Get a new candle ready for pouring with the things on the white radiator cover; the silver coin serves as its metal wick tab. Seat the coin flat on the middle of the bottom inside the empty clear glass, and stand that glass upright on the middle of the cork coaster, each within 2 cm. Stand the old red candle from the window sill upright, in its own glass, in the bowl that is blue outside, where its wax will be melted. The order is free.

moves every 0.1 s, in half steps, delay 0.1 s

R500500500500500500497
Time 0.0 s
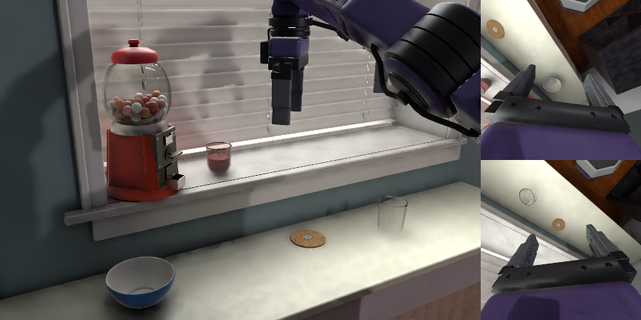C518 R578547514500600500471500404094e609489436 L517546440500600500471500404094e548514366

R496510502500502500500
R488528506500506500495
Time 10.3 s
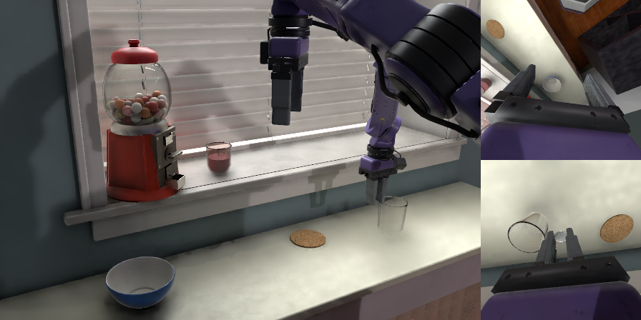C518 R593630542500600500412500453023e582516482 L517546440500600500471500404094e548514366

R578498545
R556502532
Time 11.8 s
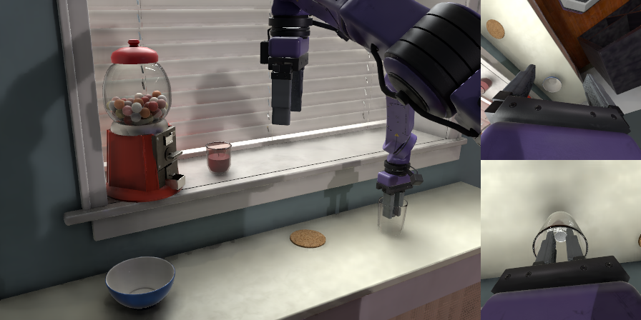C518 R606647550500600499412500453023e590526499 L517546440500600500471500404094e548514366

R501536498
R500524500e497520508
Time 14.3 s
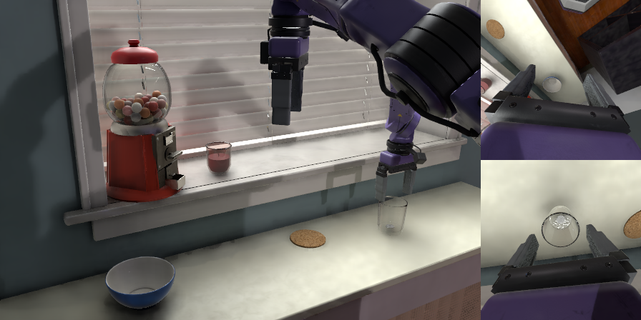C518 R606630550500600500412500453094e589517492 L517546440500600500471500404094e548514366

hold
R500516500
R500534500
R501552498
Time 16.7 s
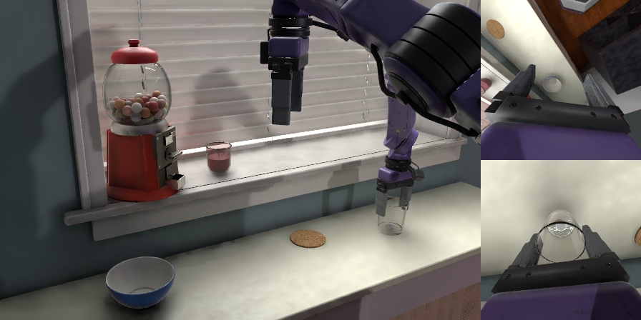C518 R607642550500600500412500453080e590523498 L517546440500600500471500404094e548514366

R500498500
hold
R500496500
R498480499e492492487
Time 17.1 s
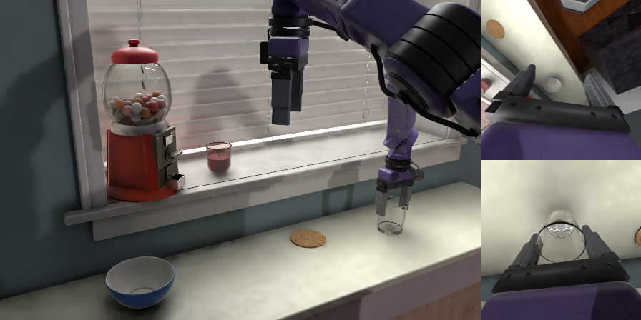C518 R606642550500600500412500453080e590523498 L517546440500600500471500404094e548514366

R492464497
R467454491
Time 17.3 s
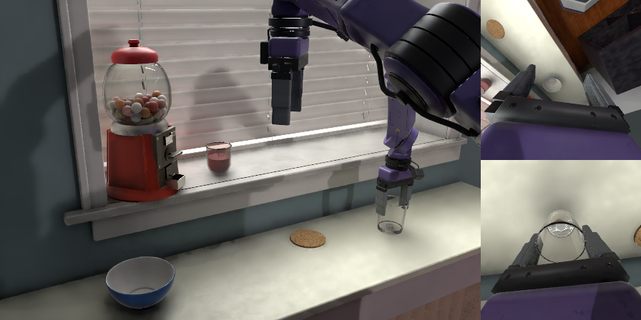C518 R606640550500600500412500453080e590523497 L517546440500600500471500404094e548514366

R437454485
R407468479
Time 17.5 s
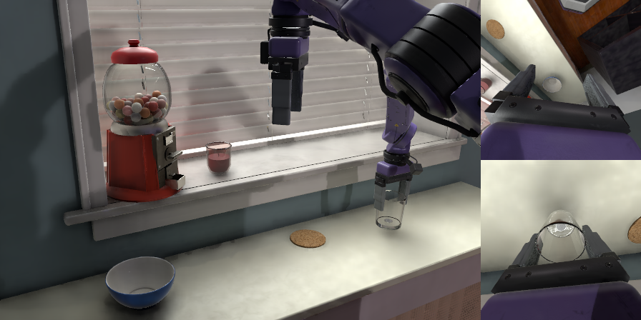C518 R603636550500600500412500453080e589521495 L518546440500600500471500404094e548514366

R392484475
R385496473e450512453
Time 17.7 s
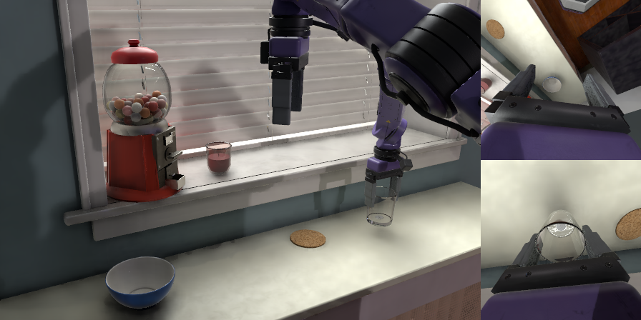C518 R595634548500600500412500453080e585519490 L518546440500600500471500404094e548514366

R383498471
R382498473
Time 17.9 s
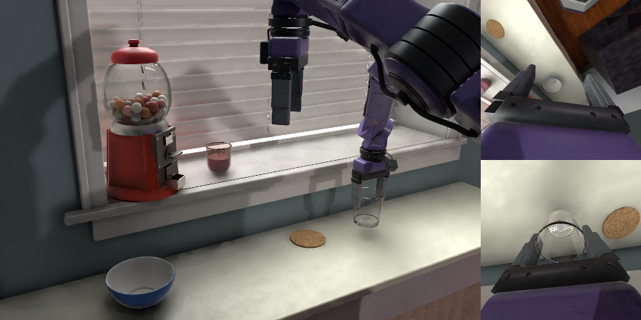C518 R585634545500600500412500453080e581520486 L517546440500600500471500404094e548514366

R382498473
R384502474
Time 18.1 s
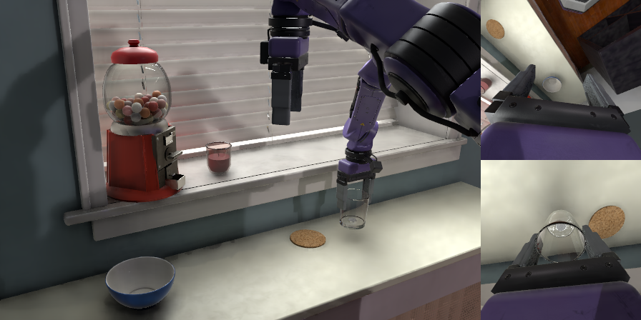C518 R574634543500600500412500453080e577521482 L517546440500600500471500404094e548514366

R385506473e464530465
R389510473e466534469
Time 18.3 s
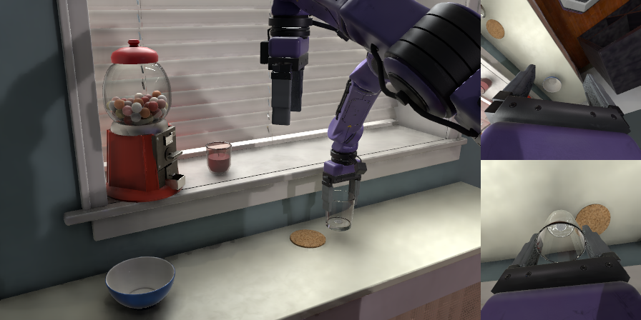C518 R564634541500600500412500453080e574523479 L517546440500600500471500404094e548514366

R398510475e470536474
R421510481
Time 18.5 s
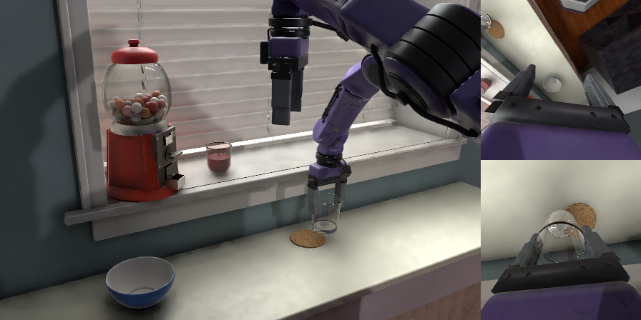C518 R554635538500600500412500453080e571526476 L517546440500600500471500404094e548514366

R445506488
R471502492
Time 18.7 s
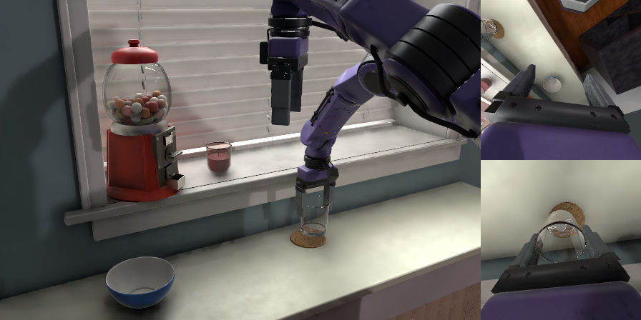C518 R547636537500600500412500453080e568529474 L517546440500600500471500404094e548514366

R488500496
hold
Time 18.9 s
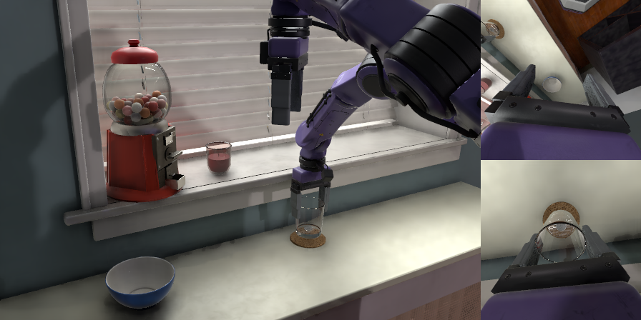C518 R545637536500600500412500453080e568531473 L517546440500600500471500404094e548514366

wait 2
R502504501
R503512500
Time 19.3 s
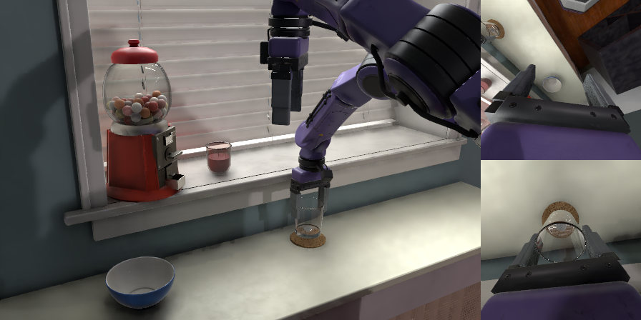C518 R544637536500600500412500453080e568531473 L517546440500600500471500404094e548514366

R501518498
R501518498
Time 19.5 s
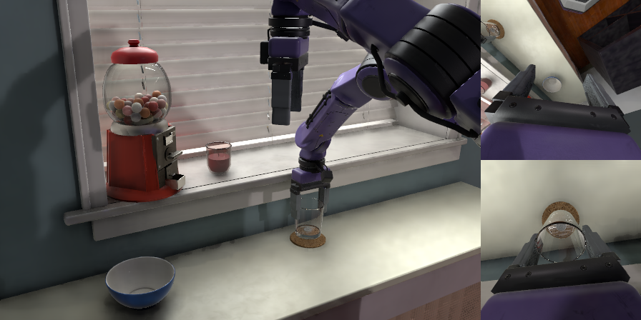C518 R545638536500600500412500453080e568531474 L517546440500600500471500404094e548514366

R498512499
hold
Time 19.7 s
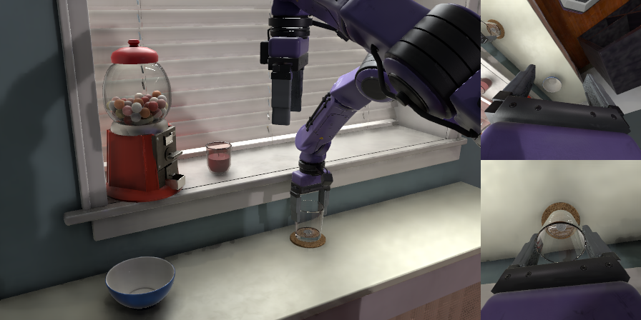C518 R545640536500600500412500453080e567532474 L517546440500600500471500404094e548514366

hold
hold
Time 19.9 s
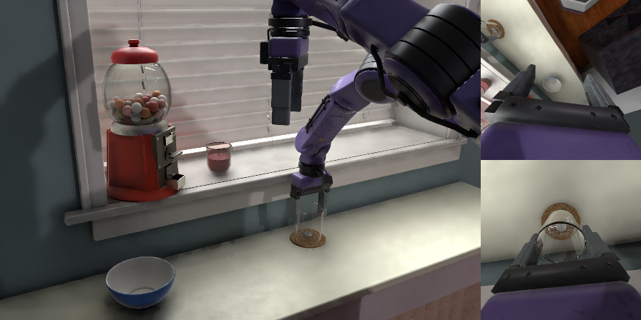C518 R545640536500600500412500453080e567533474 L517546440500600500471500404094e548514366

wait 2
R501500498500500500514
hold
